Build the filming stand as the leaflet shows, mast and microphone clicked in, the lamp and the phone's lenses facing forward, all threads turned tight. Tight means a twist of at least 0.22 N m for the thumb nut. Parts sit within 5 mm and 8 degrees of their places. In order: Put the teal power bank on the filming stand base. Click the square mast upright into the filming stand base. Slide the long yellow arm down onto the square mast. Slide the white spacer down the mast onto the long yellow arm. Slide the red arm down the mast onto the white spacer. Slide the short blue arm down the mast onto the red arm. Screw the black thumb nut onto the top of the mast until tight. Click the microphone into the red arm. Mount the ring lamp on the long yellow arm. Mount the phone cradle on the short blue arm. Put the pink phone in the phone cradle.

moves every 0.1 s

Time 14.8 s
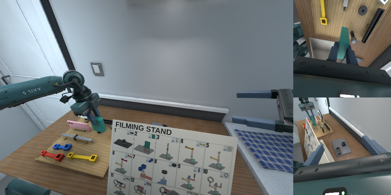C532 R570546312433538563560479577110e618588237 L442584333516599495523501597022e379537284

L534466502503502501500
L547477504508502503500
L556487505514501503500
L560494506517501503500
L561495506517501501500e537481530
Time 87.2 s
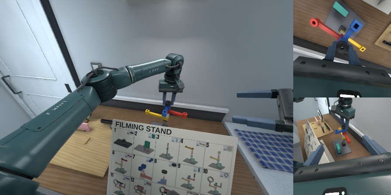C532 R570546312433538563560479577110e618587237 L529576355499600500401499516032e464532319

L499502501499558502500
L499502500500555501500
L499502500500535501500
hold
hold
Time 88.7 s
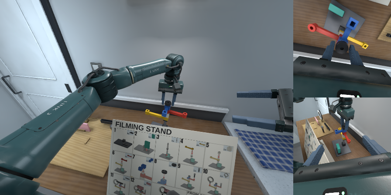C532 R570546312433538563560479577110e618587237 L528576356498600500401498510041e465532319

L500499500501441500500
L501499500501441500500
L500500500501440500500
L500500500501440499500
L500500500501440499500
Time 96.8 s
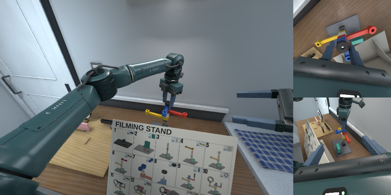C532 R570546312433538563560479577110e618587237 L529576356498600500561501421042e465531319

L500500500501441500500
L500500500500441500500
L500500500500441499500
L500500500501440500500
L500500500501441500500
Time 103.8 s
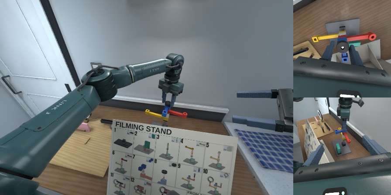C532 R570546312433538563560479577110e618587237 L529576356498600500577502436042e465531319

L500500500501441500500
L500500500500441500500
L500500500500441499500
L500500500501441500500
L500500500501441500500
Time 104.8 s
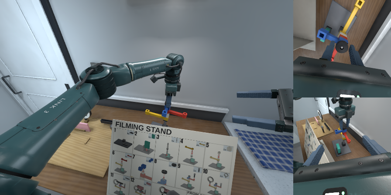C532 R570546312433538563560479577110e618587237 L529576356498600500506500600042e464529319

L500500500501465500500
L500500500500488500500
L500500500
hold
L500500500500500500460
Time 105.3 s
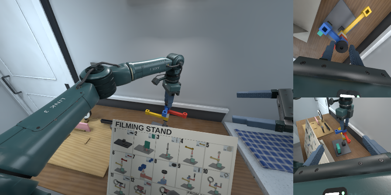C532 R570546312433538563560479577110e618587237 L529576356498600500485500599042e465528318

L500500500
hold
hold
L500500501500504500500
L500500500500525500500
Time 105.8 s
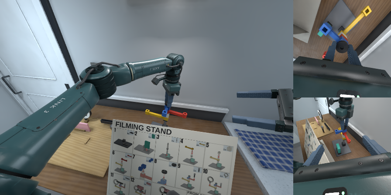C532 R570546312433538563560479577110e618587237 L529576356498600500492500600032e465528319

L500500500499547500500
L500500500499557500500
L500501500499559500500
L500501500499559501500
L499501500499560501500
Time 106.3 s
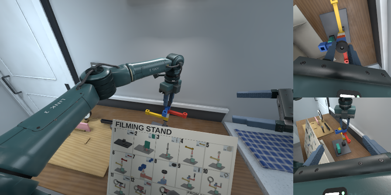C532 R570546312433538563560479577110e618587237 L529576356499600501583501556032e464529319

L499501500499559501500
L499501500499559501500
L499501500499559502500
L499501500499559502500
L499501500499560502500
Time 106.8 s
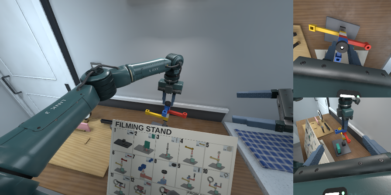C532 R570546312433538563560479577110e618588237 L529576356499600500587501451032e464531319

L499501500500560501500
L499501500500559501500
L499501500500560501500
L499501500500560501500
L499501500500560501500
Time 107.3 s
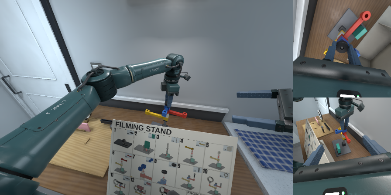C532 R570546312433538563560479577110e618587237 L529576355499600500495500400032e464531319

L499501501500559501500
L499501501499559501500
L499501501499559501500
L499501501499559501500
L499501501499559501500
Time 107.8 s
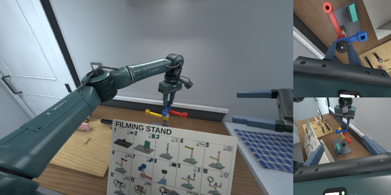C532 R570546312433538563560479577110e618588237 L529576356499600500409499459032e464532319

L499501501499560501500
L499501501500560501500
L499501501500559501500
L499501501500559501500
L499501501500555501500
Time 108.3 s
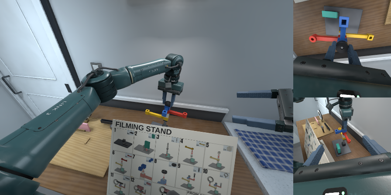C532 R570546312433538563560479577110e618587237 L529576355499600500423500563032e464532319

L499501501500534501500
L500501501500512501500
hold
hold
L499501501500500501510
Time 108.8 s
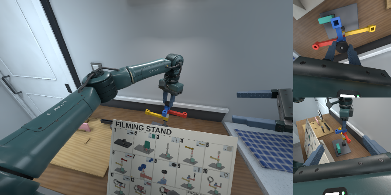C532 R570546312433538563560479577110e618588237 L529576356499600500437500578032e464533319

L499501501501500501509
hold
hold
L501499499500496500500
L501499499500477500500
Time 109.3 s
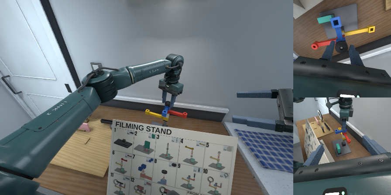C532 R570546312433538563560479577110e618587237 L529576356498600500432499573041e464532319

L500500500500457500500
L500500500500447500500
L500500500501445500500
L500500500501445500500
L500500500501445499500
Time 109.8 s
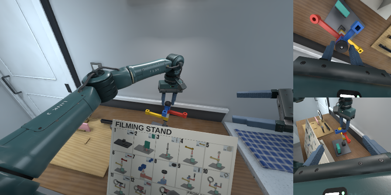C532 R570546312433538563560479577110e618587237 L529576356498600500401498484041e465532319

L500500500501445499500
L500500500500444500500
L500500500500445500500
L501500500501445500500
L500500500501445500500
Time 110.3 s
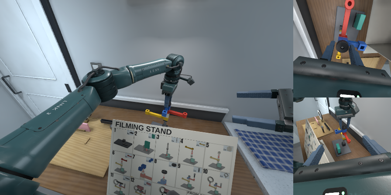C532 R570546312433538563560479577110e618587237 L529576356498600500463499407041e465532319

L500500500501445499500
L500500500501445499500
L500500500500444500500
L500500500500445500500
L500500500501445500500
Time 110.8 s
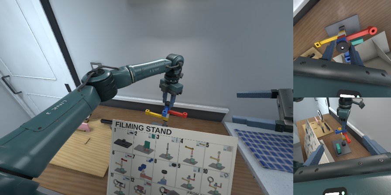C532 R570546312433538563560479577110e618587237 L529576356498600500561501421041e465531319

L500500500501445500500
L500500500501445500500
L500500500501446500500
L500500500500449500500
L500500500500467499500
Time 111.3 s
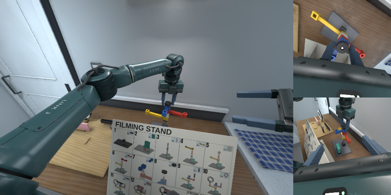C532 R570546312433538563560479577110e618587237 L529576356498600500600502505041e465531319

hold
L500499500500498500500
hold
hold
L500501500500501500460
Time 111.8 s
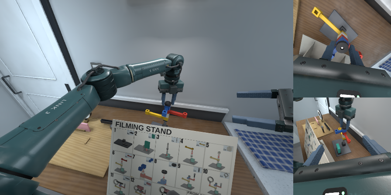C532 R570546312433538563560479577110e618587237 L529576356498600500599502510041e465530319

hold
hold
hold
L499500500500504500500
L499500500500524500500
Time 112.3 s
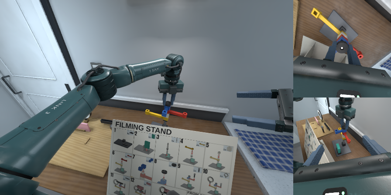C532 R570546312433538563560479577110e618587237 L529576356499600500600501503031e464531319

L500500500500546501500
L499500500499556501500
L499500500499558501500
L499500500499559501500
L499500500499559501500
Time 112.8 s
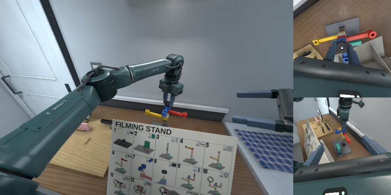C532 R570546312433538563560479577110e618587237 L529576356499600500553501415031e464531319

L499500500499559501500
L498500500499559501500
L498500500499559501500
L498500500499558501500
L498500500499558501500
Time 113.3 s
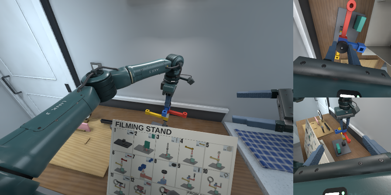C532 R570546312433538563560479577110e618587237 L529577355499600501449500414031e464532319

L498500501499557502500
L498500501499551502500
L498500501499544502500
L498500501499537502500
L499500501500529502500
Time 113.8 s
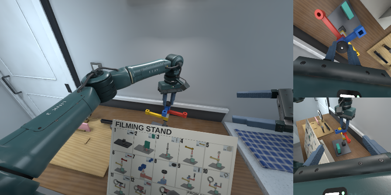C532 R570546312433538563560479577110e618587237 L529577355500600500402500480031e464533319

L499500501500517502500
L499500501500507502500
hold
hold
L499500501500502502513
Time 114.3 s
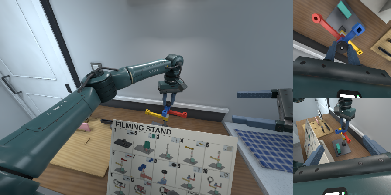C532 R570546312433538563560479577110e618587237 L529577355499600500401499489031e464533319

hold
hold
hold
L500496500
L500490500
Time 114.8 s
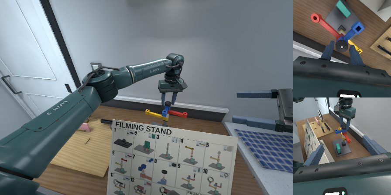C532 R570546312433538563560479577110e618587237 L529575356498600500400498490044e465532319

L495484499500496499500
L486479498500490498500
L473485497501482495500
L460499496503473492500
L451510496506467489500
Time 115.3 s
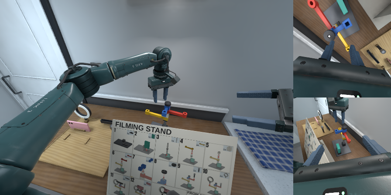C532 R570546312432538563560479577110e618588237 L515570354506600504409508459044e449530321

L447514497510463488500
L446514496511462488500
L445514494508462490500
L445514493502463492500
L444516492492464493500
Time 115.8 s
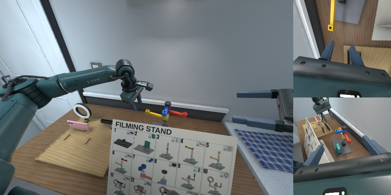C532 R570546312432538563560479577110e618588237 L485578352514596525459529413044e410537314

L444516490484465491500e457509474
L444516490480466489500e459508471
L448516490482468489500
L452519492487470490500
L461524494493475493500
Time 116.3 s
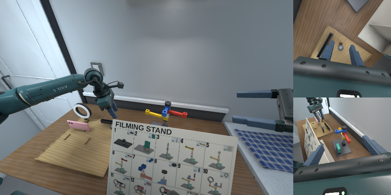C532 R570546312433538563560479577110e618587237 L457588347523597508521503402044e388542297

L474529496497483496500
L487529498499491499500
L495523500
L499515501
L500508500
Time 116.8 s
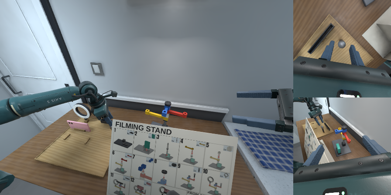C532 R570546312433538563560479577110e618587237 L452599346524597509532500405044e383546291

hold
hold
hold
L500505500499500499500
L499512499
L499520499
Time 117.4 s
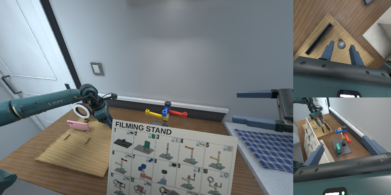C532 R570546312433538563560479577110e618587237 L452603346525597508532499405044e383547291

L499524500
L500522500
L500515500
L500507500
hold
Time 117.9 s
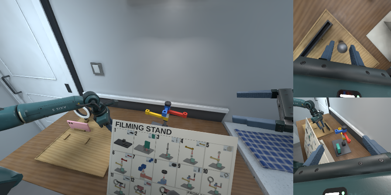C532 R570546312433538563560479577110e618587237 L452611346525596508532499405044e383549291

hold
L500500500500500500460
L500500500500500500460
L500500500500500500462
hold
hold
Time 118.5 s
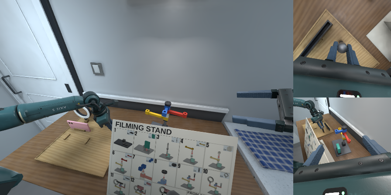C532 R570546312433538563560479577110e618587237 L452611346525596508532499405025e383549291

hold
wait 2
L500492500
L500482500
L502469500
L506460500
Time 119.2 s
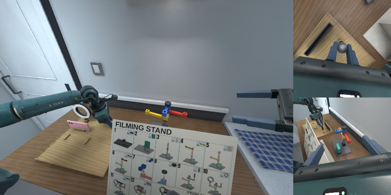C532 R570546312433538563560479577110e618587237 L453602346525596508532500405025e383547290

L514455500500499500500e506485510
L525455500501498501500
L537459501504496503500
L546465502507494505500
L552469503510493505500
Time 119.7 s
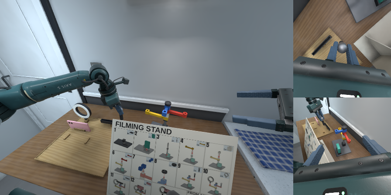C532 R570546312433538563560479577110e618587237 L470580346519597517539509408025e392540301

L556471503511492504500
L557473502509493502500
L557473502506494499500
L558473501502496496500
L558473500500497494500e549483516
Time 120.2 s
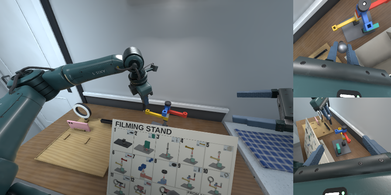C532 R570546312433538563560479577110e618587237 L501565347516594530549519415025e418531316

L558473499498497494500e548482511
L558473499496497494500
L558474499494498496500
L557474499493498497500
L556477498493497499500
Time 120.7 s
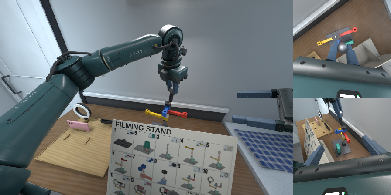C532 R570546312433538563560479577110e618587237 L533551346521595521554506416025e447522319

L554483498495496501500
L545501499498497501500
L533519501500498501500
L519530502500498500500
L508533501
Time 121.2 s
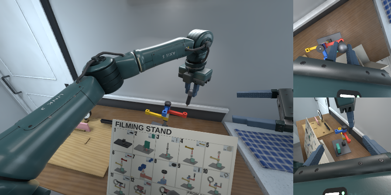C532 R570546312433538563560479577110e618587237 L551557346519597518558504419025e471522315

L502528500
L500520500
L499510500
L499503500
L500500500
hold
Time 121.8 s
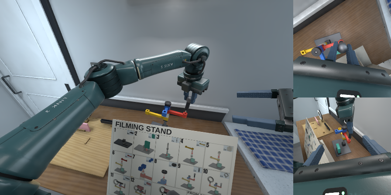C532 R570546312433538563560479577110e618587237 L552564346519596518558504419025e470527317

L500500500
L499504500499500500500
L498508500498500499500
L499510500
L500509500
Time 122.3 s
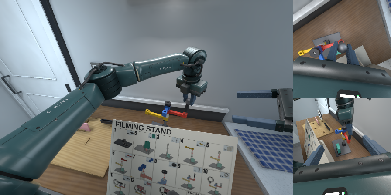C532 R570546312433538563560479577110e618587237 L551568346520597517558502419025e469528317

L500509500
L500508500
L500505500
hold
L500503500
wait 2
L500505500
L499508500499500501500
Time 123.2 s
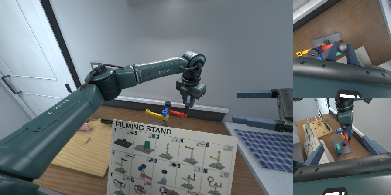C532 R570546312433538563560479577110e618587237 L551570346520596517558502419025e468530318

L499511500
L499514500499500502500
L499516500498500503500
L500518500
L500518500
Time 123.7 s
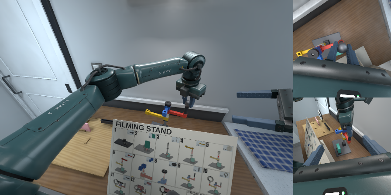C532 R570546312433538563560479577110e618588237 L551570346520596517559502419025e469530318

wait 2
L500513500
L500508500499500501500
L500502500
L500498500500500500500
L500497500
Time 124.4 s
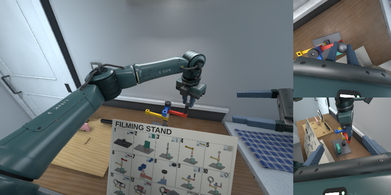C532 R570546312433538563560479577110e618587237 L551570346520597517559502419025e468530318

hold
hold
L500497500501500500512
hold
hold
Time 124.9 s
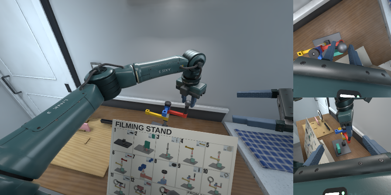C532 R570546312433538563560479577110e618587237 L551569346520596518559503419037e468529318

hold
L500500500
L500493500
L498485500
L486480502500502501500
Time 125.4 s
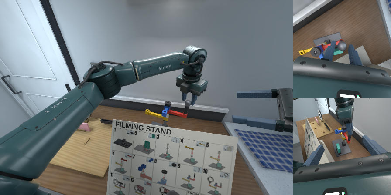C532 R570546312433538563560479577110e618587237 L550565346520596518558503419037e468528317

L470479506500505502500
L453490510503507501500
L442501513506507501500
L437507514509507502500
L438507514511508502500
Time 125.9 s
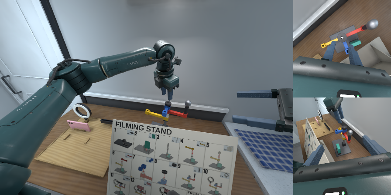C532 R570546312433538563560479577110e618587237 L522562352520595526547514413037e443527321

L437507513510508504500
L436508513507508507500
L436508513504508508500
L436508513503508509500
L436507513503508509500
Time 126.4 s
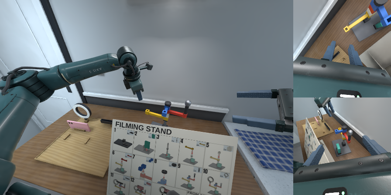C532 R570546312433538563560479577110e618587237 L487566359513593534530529409037e414531315

L436507512502507509500
L436507512502508509500
L436508512502508510500e467502477
L436508512501508510500
L435507512500508509500
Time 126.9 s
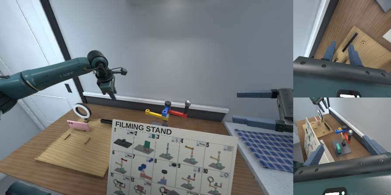C532 R570546312433538563560479577110e618587237 L453570366502594535511535407037e395534303

L435508512499508509500
L435508511498508510500
L435508510492508510500
L435508508486508510500
L436508507482508509500
